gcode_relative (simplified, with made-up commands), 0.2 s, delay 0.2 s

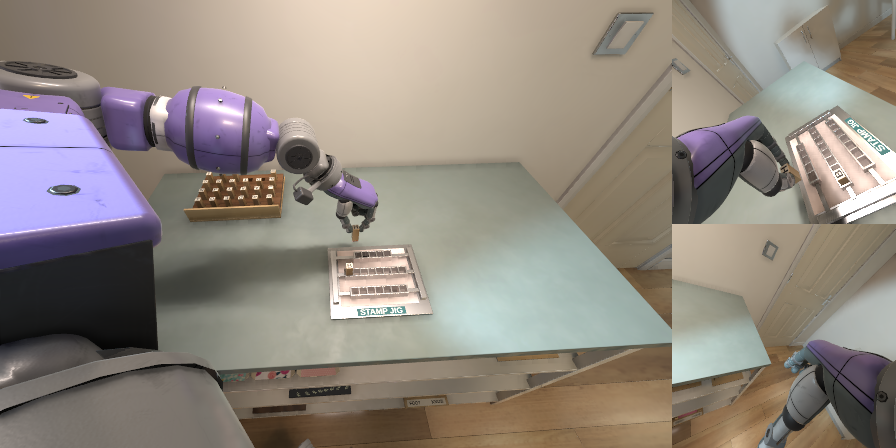R 441 -261 317, 0 0 -100, 100 0 0, 96, tips 15 -12 123, 21 106 124, 4 106 125, -13 107 122. L 436 299 104, 0 1 -100, -81 59 0, 3, tips 15 -34 124, 16 -59 125, 7 -45 63, -11 -43 56. Base. Head 46 47. Camera 144 57 525, 47 49 -74, 72 -69 0

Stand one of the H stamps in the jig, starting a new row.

T2 G91 G1 X0.5 Y-2.9 Z-0.4 A0.2 B-0.2 C-0.7 S0.0
